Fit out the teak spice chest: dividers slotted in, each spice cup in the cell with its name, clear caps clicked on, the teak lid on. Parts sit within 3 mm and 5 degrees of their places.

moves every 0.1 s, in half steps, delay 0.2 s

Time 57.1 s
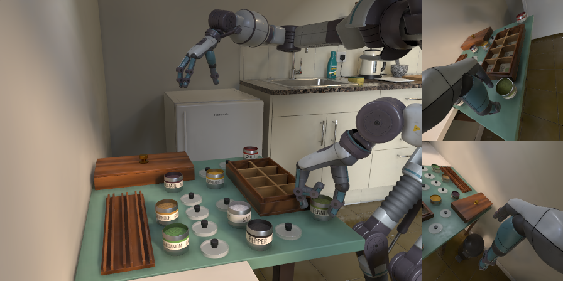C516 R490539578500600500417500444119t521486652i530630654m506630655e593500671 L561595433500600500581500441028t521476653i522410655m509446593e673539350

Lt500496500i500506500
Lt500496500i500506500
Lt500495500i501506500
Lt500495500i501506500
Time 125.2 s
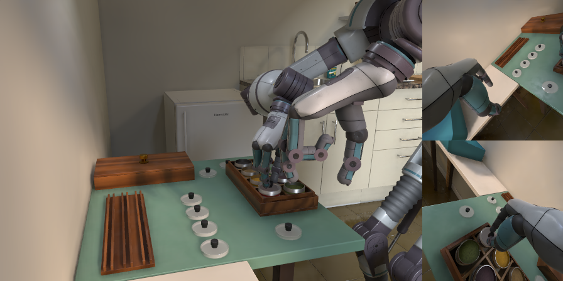C516 R536588456500600500428500431007t521538653i524576655m508556579e547555588 L540551374500600500599500489037t521481653i521403655m509445592e674514342

R498494500
R496476502m500501505
R484460504m500500503
R452462509m500500503
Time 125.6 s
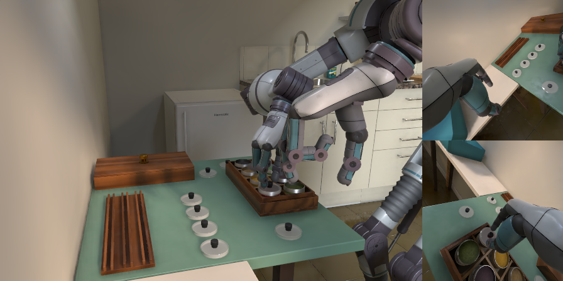C516 R536587456500600500428500431013t521535653i523582655m509554589e547555588 L540552374500600500599500489037t521481653i521403655m509445592e674514342

R422476515
R406490519m500500502e488468522
R402494518
R404498518
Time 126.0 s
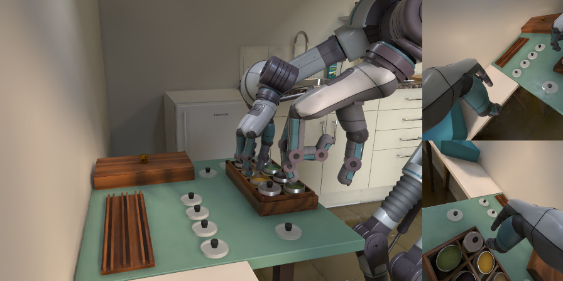C516 R524580458500600500428500431013t521535653i523582655m509554592e544550589 L540552374500600500599500489037t521481653i521403655m509445592e674514342

R406500519
R404502518
R406510519e492482506
R412526519
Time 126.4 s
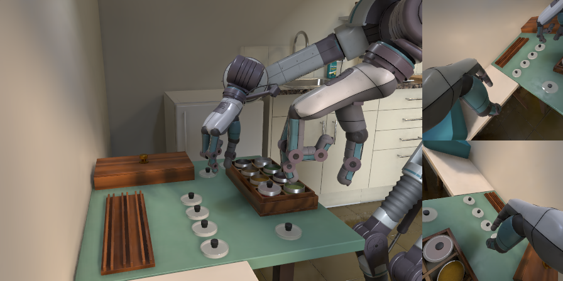C516 R503579462500600500428500431012t521535653i523582655m509554593e542545592 L540552374500600500599500489037t521481653i521403655m509445592e674514342

R426540515
R460552507
R488552502
R500536500
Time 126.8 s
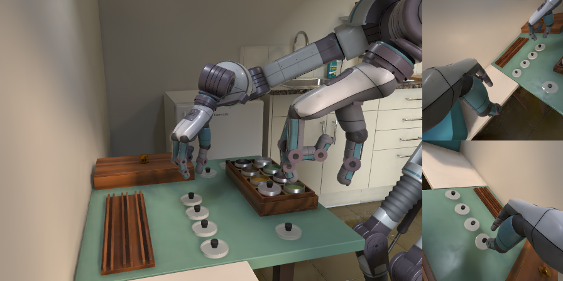C516 R485586466501600500428501431012t521535653i523582655m509554593e541543592 L540552374500600500599500489037t521481653i521403655m509445592e674514342

R502520500
hold
hold
R500500500
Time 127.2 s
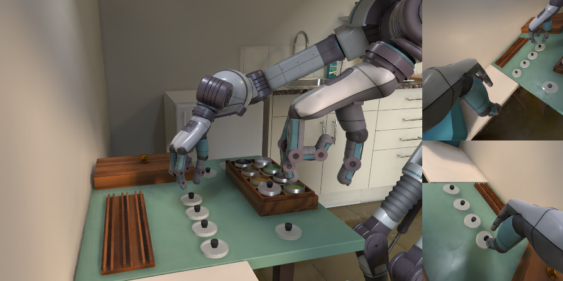C516 R485593466500600500428500431012t521535653i523582655m509554593e543546592 L540551374500600500599500489037t521481653i521403655m509445592e674514342

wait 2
R500520500
R500538500t500501500i500498500
R500538500t500504500i500495500e506510500
R500522500
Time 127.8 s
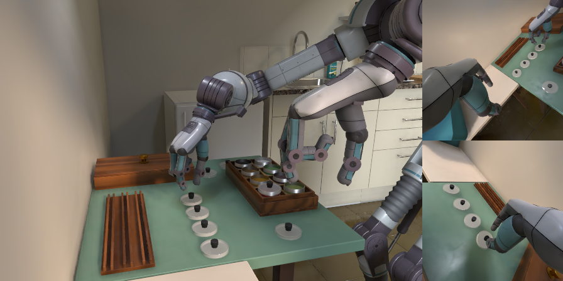C516 R485594466500600500428500431012t521535653i523582655m509554593e543547592 L540551374500600500599500489037t521481653i521403655m509445592e674514342

R500510502t500504500i500495500
Rt500504500i501495500
Ri501495500
Rt500504500i501494500
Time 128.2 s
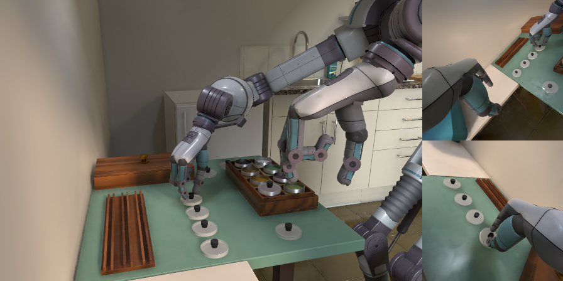C516 R485600466500600500428500431006t521539653i523577655m509554593e544549592 L540552374500600500599500489037t521481653i521403655m509445592e674514342

Rt501504499i501495499
Rt501509497i501491496m500500496
Rt502514495i502487494
Rm500500496
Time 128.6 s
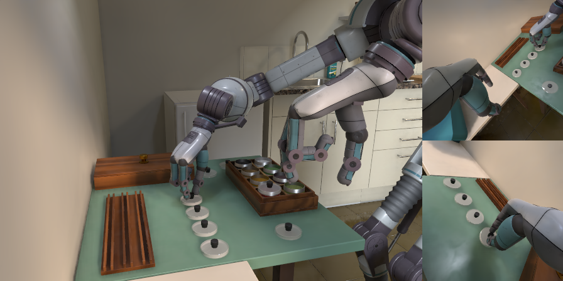C516 R485600466500600500428500431003t521541654i524573656m509554593e544549592 L540552374500600500599500489037t521481653i521403655m509445592e674514342

R500496500i502487496m500500496
R500472500m500500496
R502446500m500500496
R516426502
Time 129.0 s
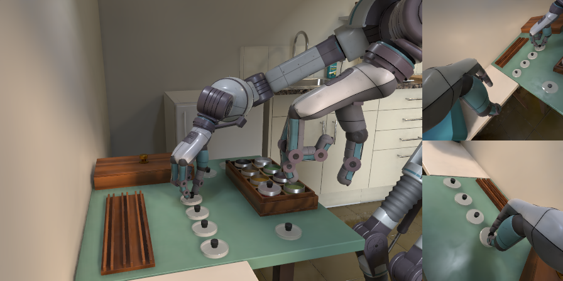C516 R485600466500600500428500431001t521542652i524573654m509554587e544549592 L540552374500600500599500489037t521481653i521403655m509445592e674514342

R538424505m500500496e490470514
R568444507e498482524
R592472511m500500496e510500528
R606494516e518514530
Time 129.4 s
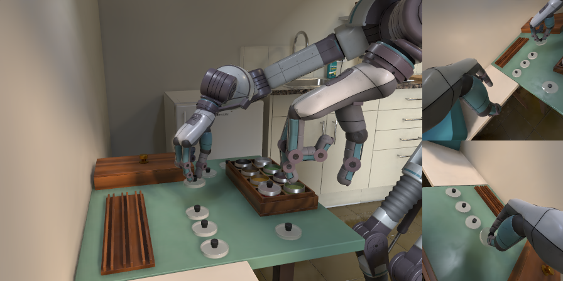C516 R488586467500600500428500431001t521542652i524572655m509555583e542544594 L540552374500600500599500489037t521481653i521403655m509445592e674513342

R606498514m500501498e518514526
R608504514e518518522
R606504514e518518518
R594504513e516516512
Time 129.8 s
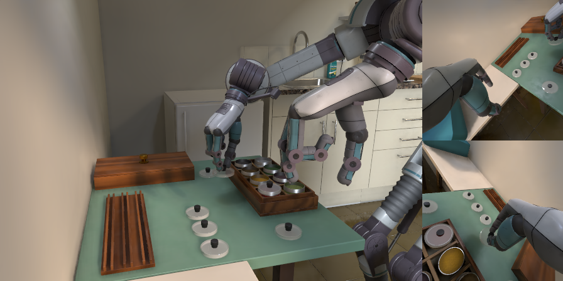C516 R509582469499600499428499431001t521542652i524572655m509555579e545545601 L540552374500600500599500489037t521481653i521403655m509445592e674513342

R576506511e512514508
R546510505
R520510500
R506506500
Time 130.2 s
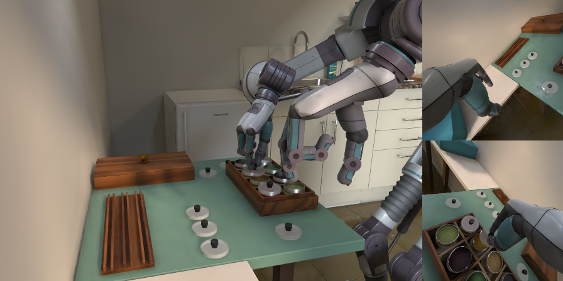C516 R529582472499600499428499431001t521542652i524572655m509556579e549549604 L540552374500600500599500489037t521481653i521403655m509445592e674514342

hold
hold
hold
hold
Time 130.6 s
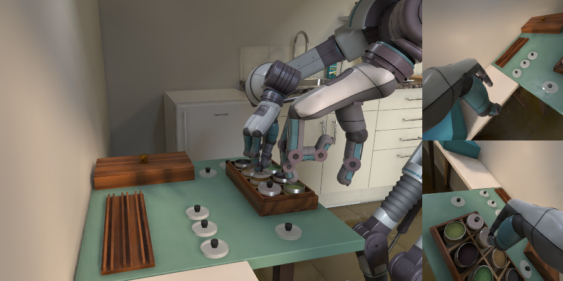C516 R532583472500600500428500431001t521542652i524572655m509556579e550550605 L540552374500600500599500489037t521481653i521403655m509445592e674514342

R498512500
R498524500
R500526500
R500520500
R500520500
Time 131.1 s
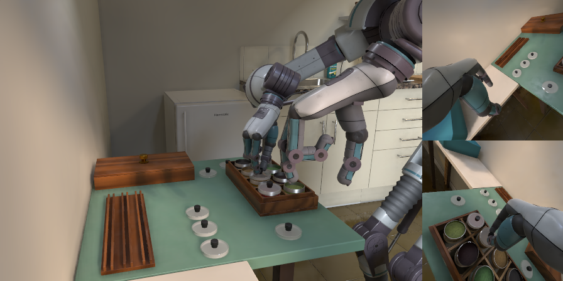C516 R532586472500600500428500431001t521542652i524572655m509556579e550551605 L540552374500600500599500489037t521481653i521403655m509445592e674514342

R500522500
R500522500
R500520502
R500514502
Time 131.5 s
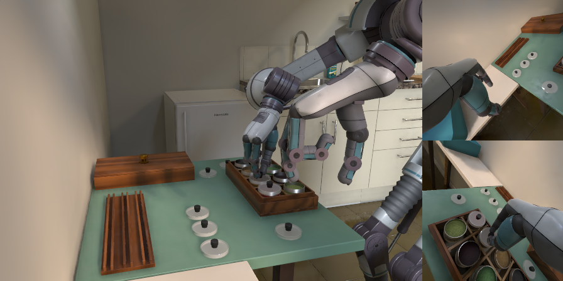C516 R532588472499600499428499431002t521542652i524572654m509556579e551553605 L540551375500600500599500489037t521481653i521403655m509445592e674514342

R500508500t501510498i501490497
R500502500t500503499i500497499
R500498500t500499500i500501500
R500496500
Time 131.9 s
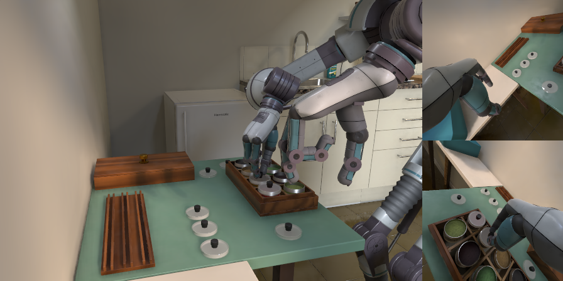C516 R532588472500600499428499431002t521542652i524572654m509556579e551553605 L540552374500600500599500489037t521481653i521403655m509445592e674514342

Ri500501500
Rt500499500
Rt500497500i499503500
Rt501494500i499507500m500499503
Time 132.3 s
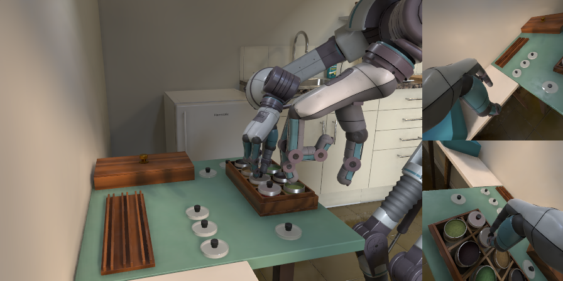C516 R532588472500600500428500431005t521540653i524574655m509556579e551552605 L540552374500600500599500489037t521481653i521403655m509445592e674514342

Rm500500505
Rt501498500m500499510
R494488510
R482472522m500501505e494474520
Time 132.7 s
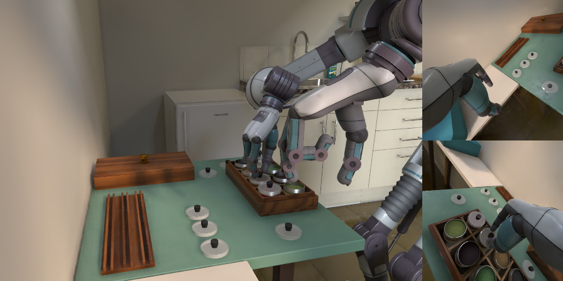C516 R532588472500600500428500431012t521535653i523580655m509555581e551552605 L540551374500600500599500489037t521481653i521403655m509445592e674514342

R463472543m500500503e499464542
R443484567m500500503e511462564
R431496581e519464574
R429498583m500500502e523464572
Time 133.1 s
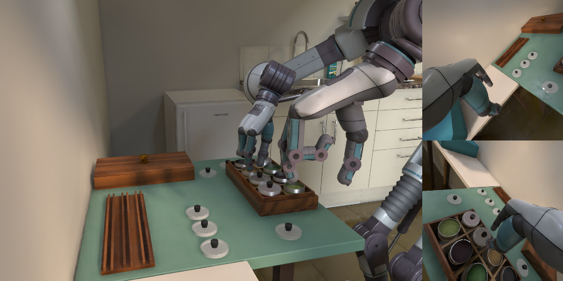C516 R528583477499600500428500431013t522535653i523581655m509555590e551548610 L540551374500600500599500489037t521481653i521403655m509445592e674513342

R429500583e525464566
R429500583
R429506581
R431514579
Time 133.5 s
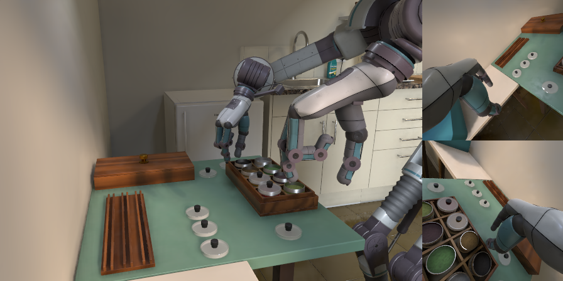C516 R512582495500600500428500431013t522535653i523581655m509554592e555540625 L540551374500600500599500489037t521481653i521403655m509445592e674513342

R445530565
R463550543
R482546520
R494528506e502502502
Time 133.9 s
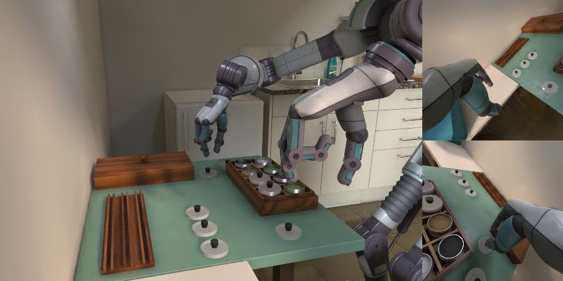C516 R498586511500600500428500431013t522535653i523581655m509554593e561535636 L540551374500600500599500489037t521481653i521403655m509445592e674513342

R500512500
hold
hold
hold
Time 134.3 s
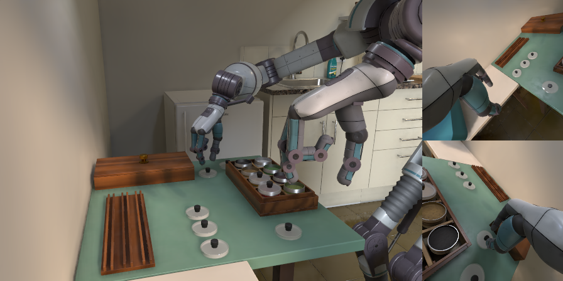C516 R496593514500600500428500431013t522535653i523581655m509554593e562536637 L540552374500600500599500489037t521481653i521403655m509445592e674514342

hold
R502520500
R502536500i500498500
R500536500t500503501i501495500
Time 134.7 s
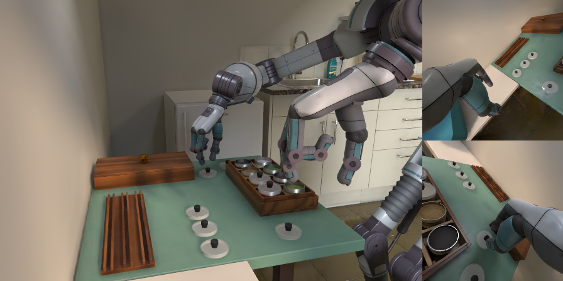C516 R496593514500600500428500431013t522535653i523581655m509554593e562536637 L540551374500600500599500489037t521481653i521403655m509445592e674514342

R498522500
Rt500504500i501495500
R502504500t499505500i500495500
Rt499505500i500495500
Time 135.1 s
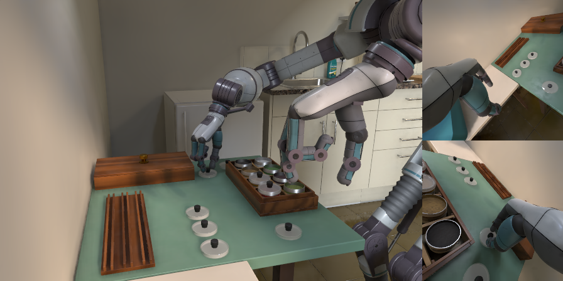C516 R496600514500600500428500431008t522537654i524577655m509554593e563539636 L540552374500600500599500489037t521481653i521403655m509445592e674514342

Rt500505500i500495500
Rt501502499i501497499
Rt501507497i501492497m500500497
Rt501513496i502487495m500499496
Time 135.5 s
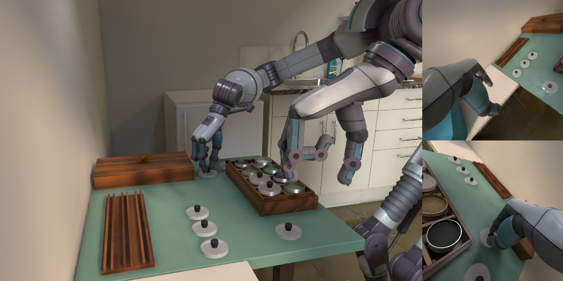C516 R496600514500600500428500431003t521541654i524573656m509554593e564539636 L540551374500600500599500489037t521481653i521403655m509445592e674514342

Rt501514496i502487496m500500496
R500496500i502487496m500500496
R500476500m500500496
R500454500t502513496m500500496
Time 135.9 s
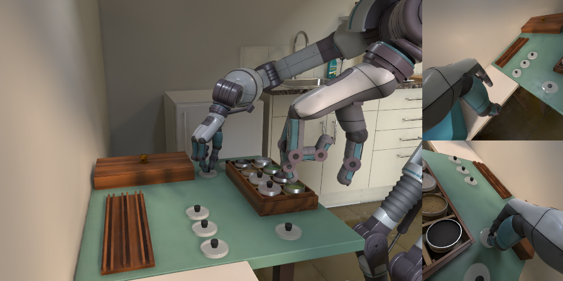C516 R496600514500600500428500431001t521542653i524572655m509554588e564539636 L540552374500600500599500489037t521481653i521403655m509445592e674514342

R508432498m500500496
R520422494
R550440485m500500496e494478504
R576470477e500490504
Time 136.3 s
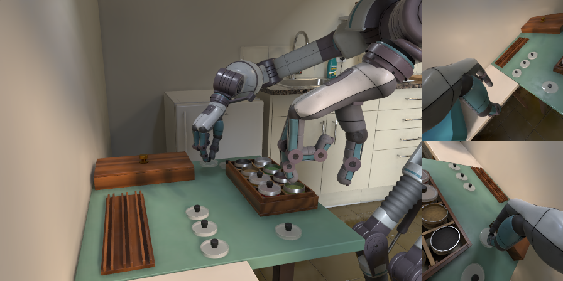C516 R497588514500600500428499431001t521542653i524572655m509554583e563536637 L540552374500600500599500489037t521481653i521403655m509445592e674514342

R588488475
R588498475t503513496m500501498
R574502479
R556506485
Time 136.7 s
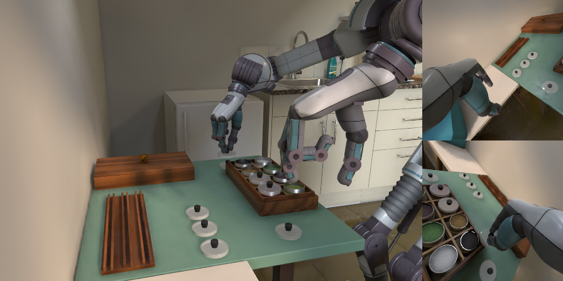C516 R514582509499600500428499431001t521542653i524572655m509554580e563534638 L540552374500600500599500489037t521481653i521403655m509445592e674514342

R532508491
R512508494
hold
R500502500500500498500
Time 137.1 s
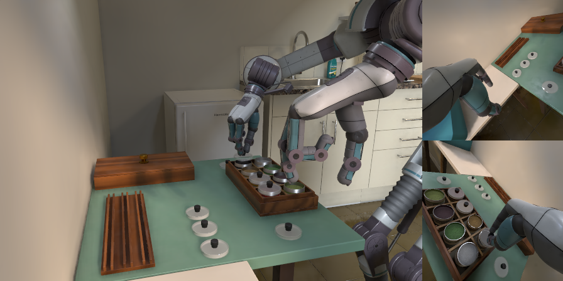C516 R524583506499600500428500431002t521542653i524572655m509555579e564538638 L540552374500600500599500489037t521481653i521403655m509445592e674514342

hold
hold
hold
R498512500
R496522500
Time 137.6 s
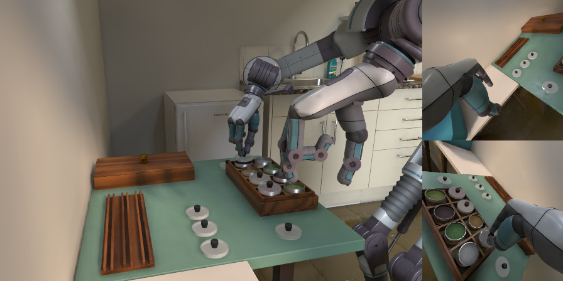C516 R524584506500600500428500431002t521542653i524572655m509555579e564538638 L540552374500600500599500489037t521481653i521403655m509445592e674514342

R496520502
R496510504
R498504504
hold
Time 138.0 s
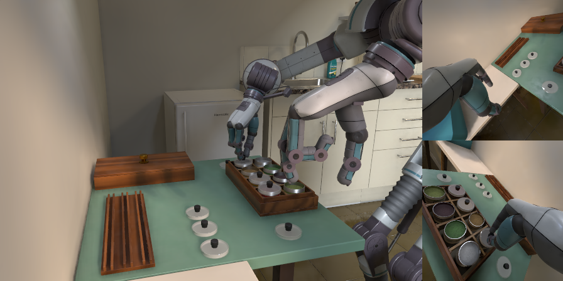C516 R523587506501600500428500431002t521542653i524572655m509555579e565539637 L540552374500600500599500489037t521481653i521403655m509445592e674514342

R500506500
R500512498
R500518500
R500522502
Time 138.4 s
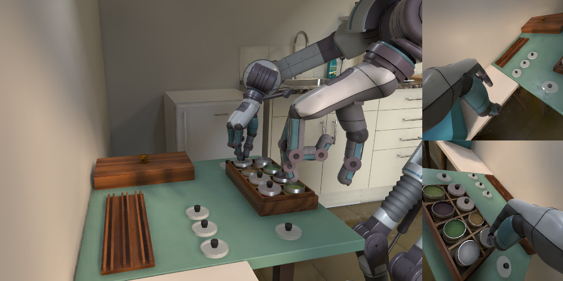C516 R523587507500600500428500431002t521542653i524572655m509555579e565539638 L540551374500600500599500489037t521481653i521403655m509445592e674514342

R500522502
hold
R498514502e498498500
R498508502t501510497i502491497e496494500
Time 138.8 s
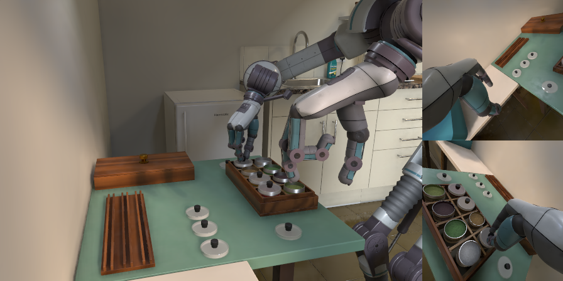C516 R524588506500600499428499431002t522541653i524571655m509555579e566540638 L540551374500600500599500489037t521481653i521403655m509445592e674513342

R498502502t500504499i500497499
R500498502t500499500i500501500
R500498502
hold
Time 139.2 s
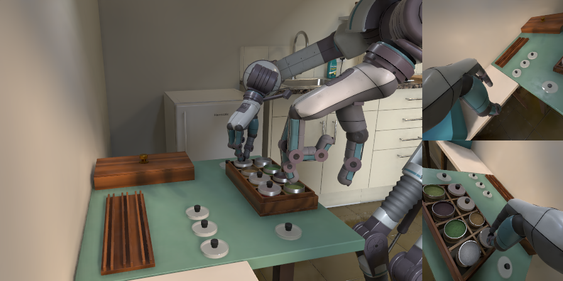C516 R523588506500600500428500431002t522541653i525572655m509555579e565539638 L540552374500600500599500489037t521481653i521403655m509445592e674514342

Rt500499500i499501500
Rt500497500i499503500
Rt500494500i499508500m500499503
Ri499508500m500500505
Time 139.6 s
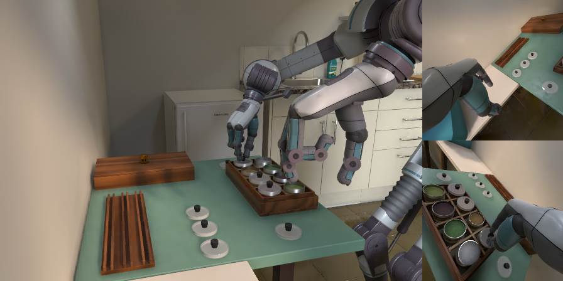C516 R523588506500600500428500431005t521539653i524573655m509555579e565539638 L540551374500600500599500489037t521481653i521403655m509445592e674514342

Rt500498500i499505500m500497507
R500494502m500500508
R496476510
R490460526m500501505
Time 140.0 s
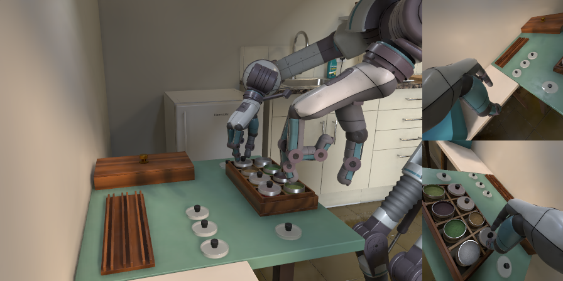C516 R523588507500600500428500431014t521534653i523581655m509554584e565539638 L540551374500600500599500489037t521481653i521403655m509445592e674514342

R477468560
R465488587m499500503
R460508599
R463524591e549456559
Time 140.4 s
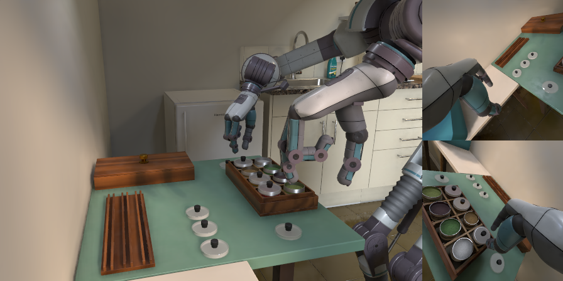C516 R521581513500600500428500431013t521534653i523582655m509554591e567533643 L540552374500600500599500489037t521481653i521403655m509445592e674514342

R475544560
R488556528
R496546508
R498524502
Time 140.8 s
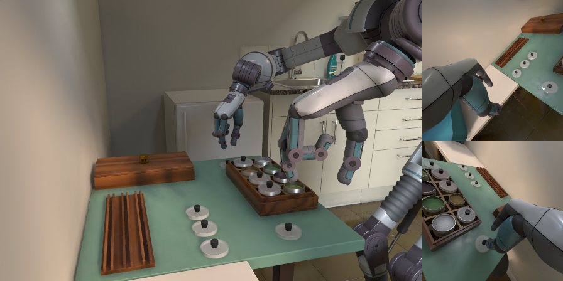C516 R514586531500600500428500431013t521534653i523582655m508554592e577525655 L540551375500600500599500489037t521481653i521403655m509445592e674513342

R500508500
hold
hold
hold
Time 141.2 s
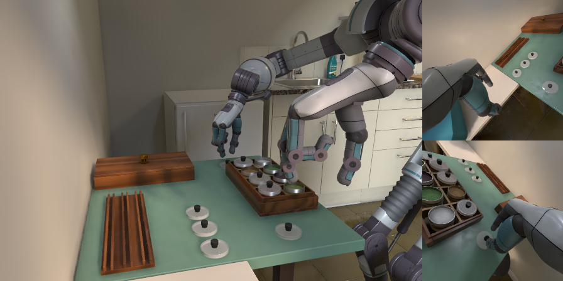C516 R513593532501600500428500431013t521534653i523582655m508554592e578527655 L540552374500600500599500489037t521481653i521403655m509445592e674514342

hold
R500520500
R500536500t500501500i500498500
R500536500t500504500i501495500
R500522498500500502500i501495500
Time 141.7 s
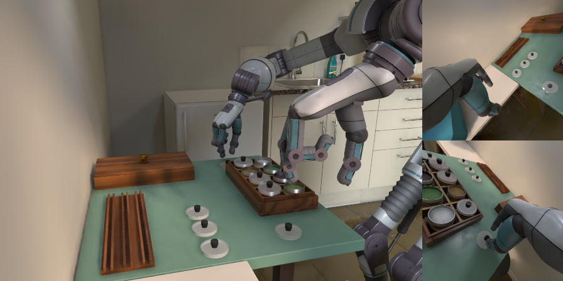C516 R513594532500600500428500431013t521534653i523582655m508554592e578528655 L540551374500600500599500489037t521481653i521403655m509445592e674514342

Rt500504500i501495500
R502502500t500503500i500495500
Rt500503500i500495500
Rt500503500i500495500
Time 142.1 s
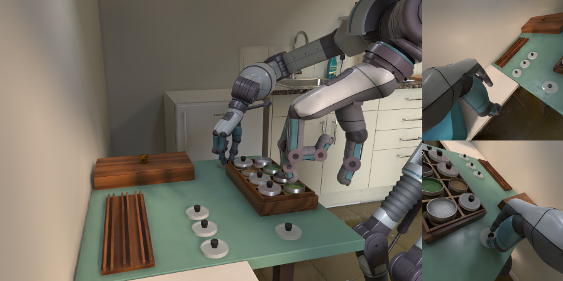C516 R513600532500600500428500431007t521538653i524576655m508554592e579530654 L540552374500600500599500489037t521481653i521403655m509445592e674514342

Rt500499500i500499500
Rt500504499i501494498m500500499
Rt501510497i502489496m501500496
Rt501514496i502487495
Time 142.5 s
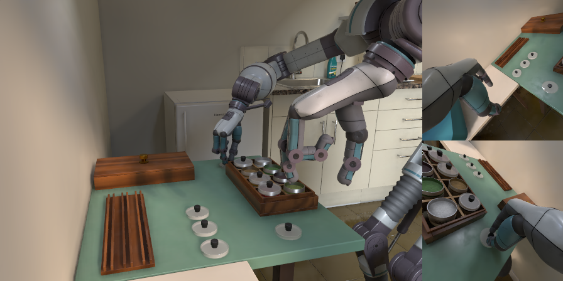C516 R513600532500600500428500431004t521540653i524573656m508554592e579530655 L540552374500600500599500489037t521481653i521403655m509445592e674514342

R500496500m500500496
R500474500t502514496i502488496m500500496
R502448498m500500496
R512428490m500500496e490472504
